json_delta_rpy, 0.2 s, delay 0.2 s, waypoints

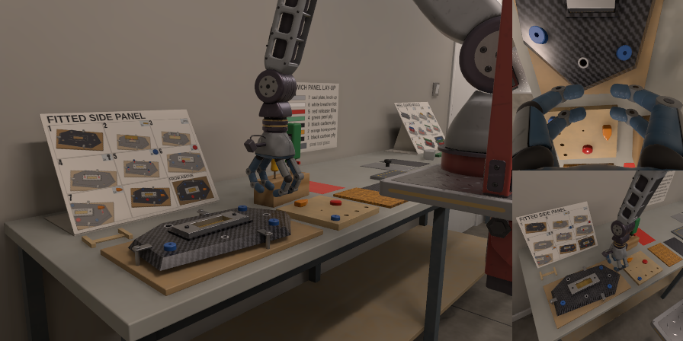R 618 130 76, 1 1 -100, 100 2 1, 33, tips 19 -25 131, 18 25 131, -18 25 131, -18 -25 131. Camera -37 820 311, 71 -68 -18, -69 -72 0

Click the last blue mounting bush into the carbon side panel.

{"arm": {"position": {"x": -66.4, "y": -70.7, "z": -1.6}, "rotation": {"roll": -0.1, "pitch": 0.2, "yaw": -0.6}, "grip": 0.27, "thumb": {"thumb_x": 0.1, "thumb_y": 1.1, "thumb_z": -0.1}, "index": {"index_x": 0.0, "index_y": -0.4, "index_z": -0.5}, "middle": {"middle_x": 0.0, "middle_y": 0.6, "middle_z": -0.1}, "ring": {"ring_x": 0.0, "ring_y": 0.4, "ring_z": -0.6}}}
